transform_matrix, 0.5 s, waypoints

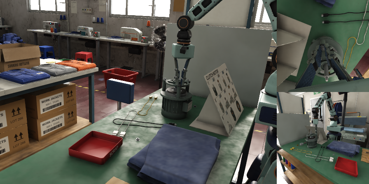R 472 -46 211, 0 -1 -100, 81 59 -1, 12. Base. Camera 64 1067 520, 48 -82 -31, -86 -51 5
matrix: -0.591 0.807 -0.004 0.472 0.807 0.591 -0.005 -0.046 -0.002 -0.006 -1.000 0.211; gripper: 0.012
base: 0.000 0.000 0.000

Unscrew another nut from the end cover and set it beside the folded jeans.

matrix: -0.024 1.000 0.000 0.472 1.000 0.024 0.001 -0.048 0.001 0.000 -1.000 0.213; gripper: 0.028
